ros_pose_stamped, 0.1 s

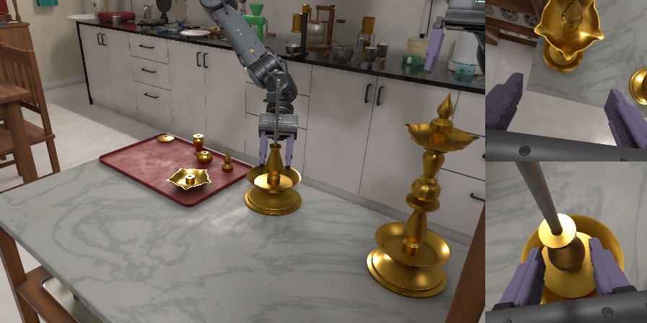R 478 34 101, 62 39 -68, 54 -84 0, 51. L 415 371 368, 41 4 -91, 8 -100 -1, 94. Base. Camera 1177 525 524, -68 -58 -44, -65 76 1
right_pose: {position: {x: 0.4783, y: 0.0339, z: 0.1005}, orientation: {x: -0.879, y: -0.257, z: -0.387, w: 0.111}}
right_gripper: {position: 0.0512}
left_pose: {position: {x: 0.4149, y: 0.3708, z: 0.3681}, orientation: {x: -0.976, y: -0.040, z: -0.212, w: 0.012}}
left_gripper: {position: 0.0940}
base: {forward: 0.0000, left: 0.0000, turn_left: 0.000}

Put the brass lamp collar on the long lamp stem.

right_pose: {position: {x: 0.4549, y: 0.0074, z: 0.1185}, orientation: {x: -0.881, y: -0.249, z: -0.388, w: 0.108}}
left_pose: {position: {x: 0.4146, y: 0.3700, z: 0.3680}, orientation: {x: -0.976, y: -0.040, z: -0.212, w: 0.011}}
base: {forward: -0.0001, left: 0.0001, turn_left: 0.000}
